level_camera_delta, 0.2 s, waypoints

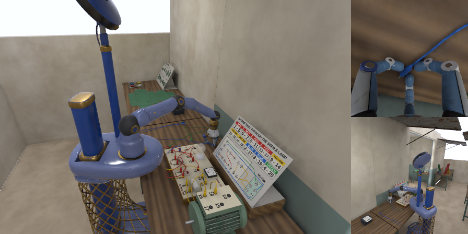R 282 912 1228, 0 100 0, -9 0 100, 23, tips 0 -21 130, 17 10 130, -16 9 130. Base. Camera 909, 0 48 88, 100 -1 0

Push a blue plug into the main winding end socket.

R500504499500499500477t500512495i485491491m515492491 B500500500
